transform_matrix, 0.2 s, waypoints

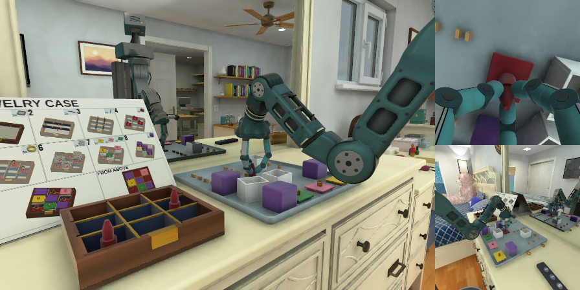R 498 78 54, 0 -1 -100, -97 22 0, 11, tips 0 -14 152, 11 7 152, -12 7 152. Base. Camera -12 586 238, 79 -59 -15, -60 -80 -2
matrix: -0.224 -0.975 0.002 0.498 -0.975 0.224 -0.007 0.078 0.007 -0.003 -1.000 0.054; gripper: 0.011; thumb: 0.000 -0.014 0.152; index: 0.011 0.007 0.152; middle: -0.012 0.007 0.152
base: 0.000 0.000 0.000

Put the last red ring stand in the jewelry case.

matrix: -0.224 -0.975 0.005 0.498 -0.975 0.224 -0.006 0.078 0.005 -0.006 -1.000 0.060; gripper: 0.000; thumb: 0.000 -0.006 0.148; index: 0.000 0.000 0.146; middle: -0.002 0.002 0.146
base: 0.000 0.000 0.001
